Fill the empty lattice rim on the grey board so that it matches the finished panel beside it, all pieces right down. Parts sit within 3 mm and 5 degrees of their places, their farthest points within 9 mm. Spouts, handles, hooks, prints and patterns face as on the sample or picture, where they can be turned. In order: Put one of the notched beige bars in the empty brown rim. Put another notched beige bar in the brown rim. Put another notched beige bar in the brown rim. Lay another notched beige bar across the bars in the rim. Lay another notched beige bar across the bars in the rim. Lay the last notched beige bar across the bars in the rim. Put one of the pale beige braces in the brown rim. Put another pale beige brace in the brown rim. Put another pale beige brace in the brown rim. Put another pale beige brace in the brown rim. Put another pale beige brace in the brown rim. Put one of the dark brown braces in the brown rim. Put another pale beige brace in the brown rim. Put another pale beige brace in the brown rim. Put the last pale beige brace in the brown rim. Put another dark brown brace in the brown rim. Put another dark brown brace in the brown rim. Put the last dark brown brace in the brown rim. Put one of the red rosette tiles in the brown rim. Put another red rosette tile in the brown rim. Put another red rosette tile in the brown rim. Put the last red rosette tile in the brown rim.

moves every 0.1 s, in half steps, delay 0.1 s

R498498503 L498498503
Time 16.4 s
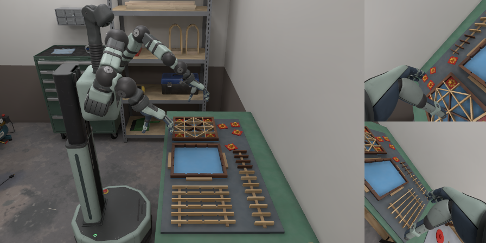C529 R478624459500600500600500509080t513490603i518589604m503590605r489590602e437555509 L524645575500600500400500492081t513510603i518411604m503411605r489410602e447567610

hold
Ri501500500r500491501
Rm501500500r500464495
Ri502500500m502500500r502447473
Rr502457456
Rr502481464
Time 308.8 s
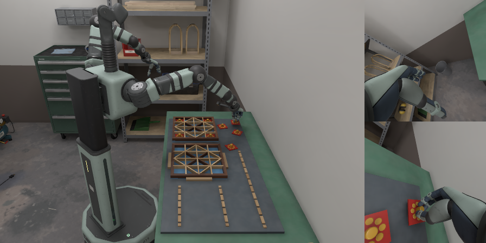C529 R585695611500600502569498572006t513529605i521548605m505549606r492534550e519605563 L455645681500600500429500430081t513510603i518411604m503411605r489410602e378560652

R453468424503500505500
R443486408503500505500
R439496403505500504500
R439498403503500505500
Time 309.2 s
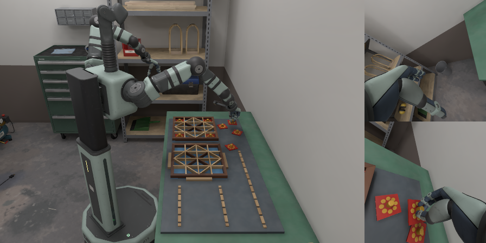C529 R576689597498600503569499572006t513529605i521548605m505549606r492535549e517592554 L454645681500600500429500430081t513510603i518411604m503411605r489410602e378560652

R441500404503500505500
R441500404503500505500
R439498403503500505500
R441498401503500505500
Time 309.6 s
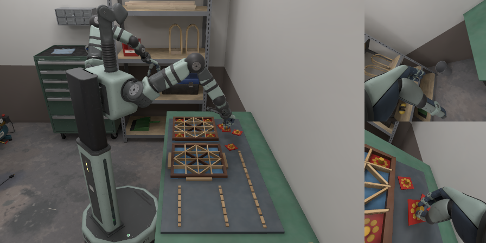C529 R564689576495600507570499572006t513529605i521548605m505549606r492535549e515584539 L455645681500600500429500430081t513510603i518411604m503411605r489410602e378560652

R441500404503500505500
R441500404503500505500
R444502409503500505500
R450506419503500505500
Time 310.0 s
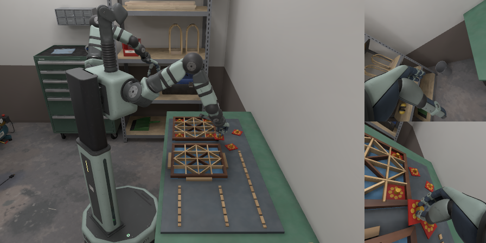C529 R552688555492599509570499572006t513529605i521548605m505549606r492535549e511581525 L455645681500600500429500430081t513510603i518411604m503411605r489410602e378560652

R464510443e493508461
R476510463
R487510482
R493508492500500503500
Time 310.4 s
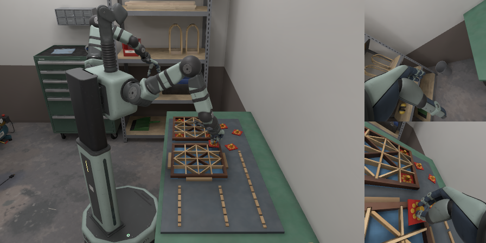C529 R544691541489599511570499571006t513529605i521548605m505549606r492535549e509583516 L455645681500600500429500430081t513510603i518411604m503411605r489410602e378560652

R497504498
R498500499500500500500
R497498500
hold
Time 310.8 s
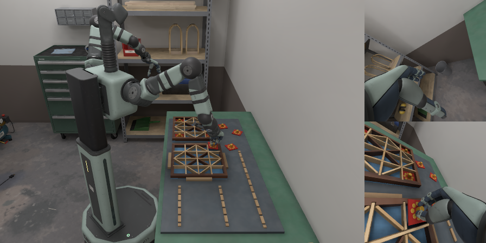C529 R544692540488599511570500572006t513529605i521548605m505549606r492535549e510583516 L455645681500600500429500430081t513510603i518411604m503411605r489410602e378560652

hold
hold
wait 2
R498500496504498498500
R499502494508494496500
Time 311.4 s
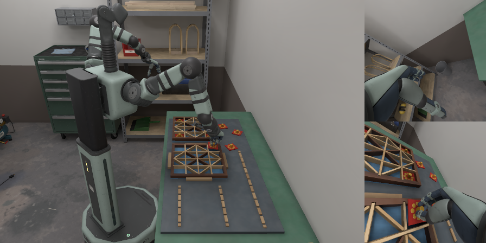C529 R544692541488599511570500572006t513529605i521548605m505549606r492535549e510583516 L455645681500600500429500430081t513510603i518411604m503411605r489410602e378560652

R498506496
R498510496503498500500
R501508496t501508498r500501499
R504502495498500499500
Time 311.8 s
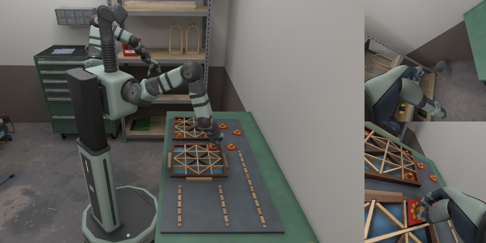C529 R544693540489598515568496573006t513529605i521548605m505549606r492535549e511586513 L455645681500600500429500430081t513510603i518411604m503411605r489410602e378560652

R500502497492500491500
R496506502484500485500
R493508505482500483500t500507498
R493506505486500486500t500506498m500497499r500500501
